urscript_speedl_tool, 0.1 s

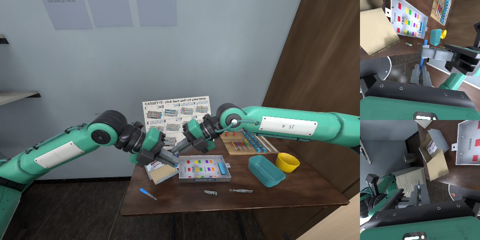R -12 304 307, -76 65 -2, 64 76 3, 7. L -19 302 259, 77 64 3, 64 -77 2, 6. Base. Camera 1295, 0 50 86, 100 0 0

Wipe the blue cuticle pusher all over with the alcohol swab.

speedl(in_tool([-0.013, -0.001, 0.001, 0.00, 0.00, 0.00]), a=5) # right
rq_move(237) # right
speedl(in_tool([0.000, 0.000, 0.000, 0.00, 0.00, 0.00]), a=5) # left
rq_move(255) # left
set_base([0.000, 0.000, 0.00])
